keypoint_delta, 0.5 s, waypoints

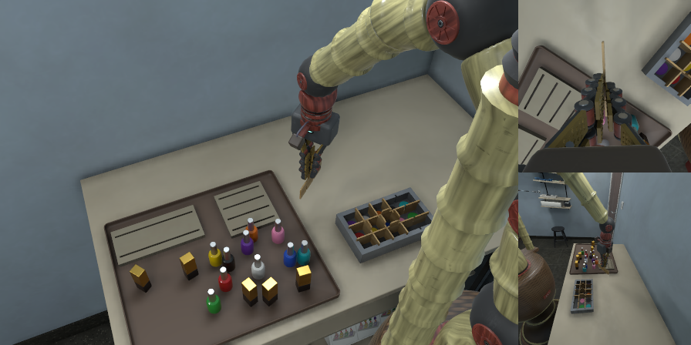R 93 862 743, -1 100 1, 86 1 -50, 2. Base. Camera 1011, -3 76 65, 100 3 0

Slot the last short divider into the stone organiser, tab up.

R644501467506501487503501512
